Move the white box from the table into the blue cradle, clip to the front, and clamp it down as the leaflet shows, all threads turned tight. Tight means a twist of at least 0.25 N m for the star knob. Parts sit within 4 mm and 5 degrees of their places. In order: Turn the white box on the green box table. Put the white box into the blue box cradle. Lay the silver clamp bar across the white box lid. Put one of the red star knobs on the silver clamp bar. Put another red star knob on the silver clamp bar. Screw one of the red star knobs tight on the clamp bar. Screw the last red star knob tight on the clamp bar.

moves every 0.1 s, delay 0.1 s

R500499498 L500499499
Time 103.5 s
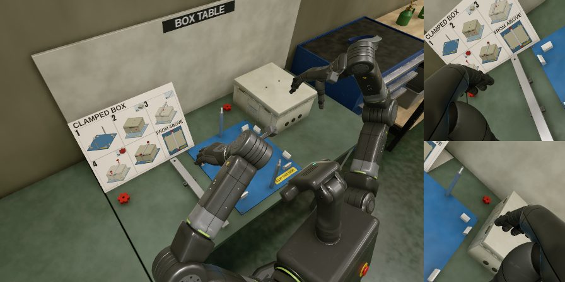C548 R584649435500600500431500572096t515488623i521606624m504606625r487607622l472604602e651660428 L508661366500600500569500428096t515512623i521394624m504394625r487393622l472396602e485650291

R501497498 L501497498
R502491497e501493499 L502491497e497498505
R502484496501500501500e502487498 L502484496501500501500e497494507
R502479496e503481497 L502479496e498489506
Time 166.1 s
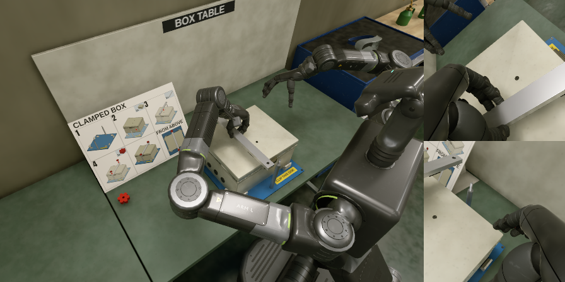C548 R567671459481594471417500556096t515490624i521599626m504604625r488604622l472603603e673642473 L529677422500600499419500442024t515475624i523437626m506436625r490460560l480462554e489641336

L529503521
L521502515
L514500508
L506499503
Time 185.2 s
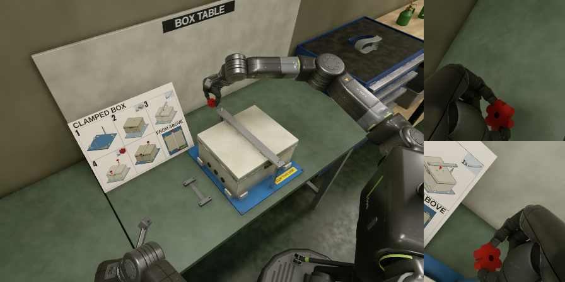C548 R502671457501600500436501577020t515521624i516567625m506545562r490543556l478542551e598629444 L439701303500600500600500499020t515478624i515432625m506455563r490458556l478458551e523644250

R505499502500495500500 L525477518500503500500
R505500503500493500500 L541482531500506500500
R506501503500492500500 L551484538500507500500e503489495
R506500503500492501500 L554487539500507500500e503489500
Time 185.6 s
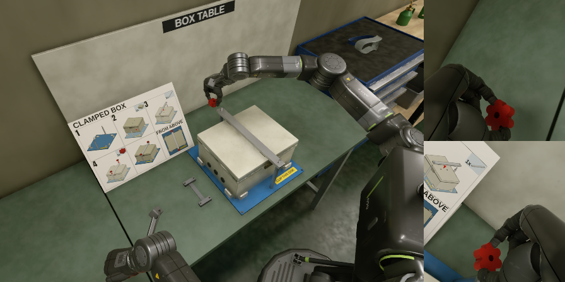C548 R504671457501600500431501572020t515521624i516567625m506545562r490543556l478542551e600630446 L450694312500600501600500494020t515478624i515432625m506455563r490458556l478458551e525640247

R505500503500492501500 L554489540500507500500e500490504
R505501503500492500500 L553491539499508499500e498491509
R505500502500492500500 L553489540500508499500
R505499502500492500500 L553489539500507499500
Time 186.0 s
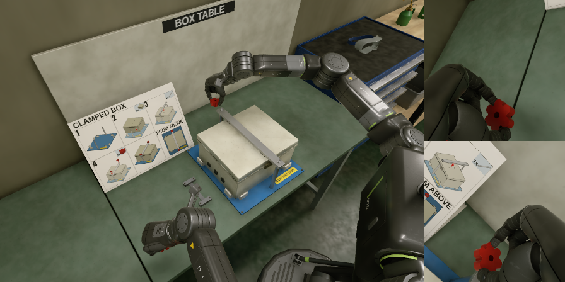C548 R505672459501600500423500564020t515521624i516567625m506545562r490543556l478542551e604631449 L472690328499600500599501483020t515478624i515432625m506455563r490458556l478458551e525636250

R505500502500492500500t502518496i501483495 L554490539500507499500
R505500502500492500500 L553490539500507499500e495488525
R505500502500492500500 L553490539500508499500
R505500502500492500500 L552490538500507500500
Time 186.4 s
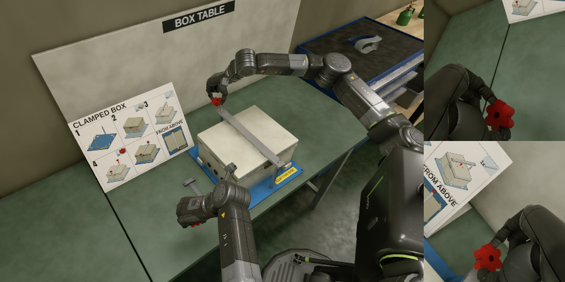C548 R507673460501600500416500554020t516521624i515567625m506545562r490543556l478542551e607633451 L494686345500600500596500474020t515478624i515432625m506455563r490458556l478458551e522632260

R505499502499492500500 L553488539500507500500
R505500502500492500500 L553489538500507500500e498487540
R505500502500492500500 L552490537500508499500e501486542
R505500502500492500500 L552490538500508499500e504486546
